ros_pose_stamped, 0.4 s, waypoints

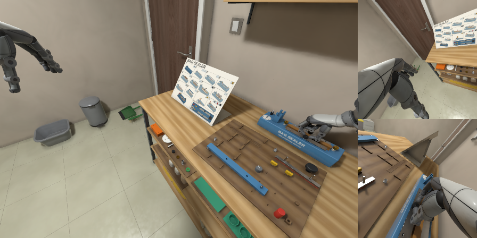R 628 -572 77, 2 1 -100, 76 64 3, 4, tips 17 36 122, 19 65 123, 7 47 74, -11 44 66. L 472 399 414, 0 0 -100, -100 0 0, 104, tips 9 10 133, 25 -112 135, 6 -113 135, -11 -113 131. Base. Camera 138 5 569, 76 5 -65, 6 -100 0
right_pose: {position: {x: 0.6279, y: -0.5725, z: 0.0773}, orientation: {x: 0.422, y: 0.907, z: 0.012, w: 0.008}}
right_gripper: {position: 0.0039}
right_thumb: {thumb_x: 0.0173, thumb_y: 0.0358, thumb_z: 0.1220}
right_index: {index_x: 0.0185, index_y: 0.0650, index_z: 0.1231}
right_middle: {middle_x: 0.0067, middle_y: 0.0469, middle_z: 0.0741}
right_ring: {ring_x: -0.0107, ring_y: 0.0436, ring_z: 0.0657}
left_pose: {position: {x: 0.4717, y: 0.3987, z: 0.4144}, orientation: {x: 0.707, y: -0.707, z: -0.001, w: 0.001}}
left_gripper: {position: 0.1037}
left_thumb: {thumb_x: 0.0088, thumb_y: 0.0100, thumb_z: 0.1331}
left_index: {index_x: 0.0249, index_y: -0.1124, index_z: 0.1349}
left_middle: {middle_x: 0.0065, middle_y: -0.1126, middle_z: 0.1353}
left_ring: {ring_x: -0.0113, ring_y: -0.1133, ring_z: 0.1313}
base: {forward: 0.0000, left: 0.0000, turn_left: 0.000}

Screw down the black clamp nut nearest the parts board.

right_pose: {position: {x: 0.6263, y: -0.5734, z: 0.0745}, orientation: {x: 0.676, y: 0.737, z: 0.012, w: 0.013}}
right_gripper: {position: 0.0000}
right_thumb: {thumb_x: 0.0172, thumb_y: 0.0387, thumb_z: 0.1201}
right_index: {index_x: 0.0196, index_y: 0.0619, index_z: 0.1219}
right_middle: {middle_x: 0.0067, middle_y: 0.0468, middle_z: 0.0720}
right_ring: {ring_x: -0.0107, ring_y: 0.0441, ring_z: 0.0638}
left_pose: {position: {x: 0.4728, y: 0.3991, z: 0.4137}, orientation: {x: 0.707, y: -0.707, z: 0.000, w: 0.001}}
